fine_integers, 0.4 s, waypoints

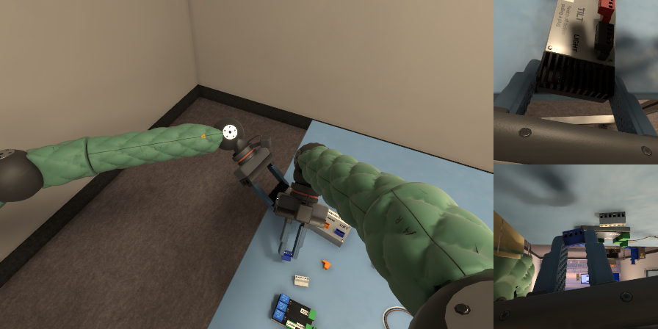R 632 -543 48, -75 6 -65, 7 -98 -17, 20. L 807 -484 19, -31 -76 -57, -93 37 0, 70. Camera 344 -508 637, 65 16 -74, 26 -97 2
63157,-54291,4786,-27359,-1993,12400,1976,80701,-48415,1874,12674,-18716,6564,6972

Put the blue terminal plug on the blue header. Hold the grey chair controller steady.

65490,-57115,6496,-23910,-9375,9663,0,80721,-48439,1864,12655,-18693,6548,5968
